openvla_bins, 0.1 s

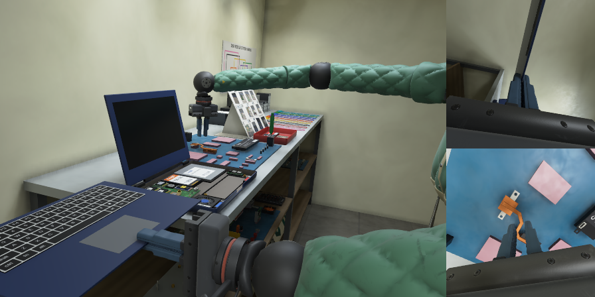R -86 -62 1395, -5 97 23, 89 -6 45, 16. L -113 135 501, -93 -13 35, 5 -97 -23, 3. Base. Camera 343, 6 -97 -23

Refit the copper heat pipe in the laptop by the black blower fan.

127 134 130 128 128 128 37 128 128 128 128 128 128 0 128 128 128
